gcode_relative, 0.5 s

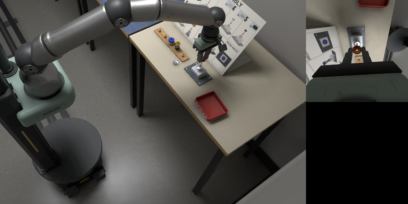R 672 -260 115, 0 0 -100, -100 -1 0, 29. Base. Camera 6 -800 1030, 33 43 -84, 84 -54 5

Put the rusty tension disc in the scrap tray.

G91 G1 X-25.5 Y-63.3 Z6.6 A0.0 B0.0 C0.0 S0.0
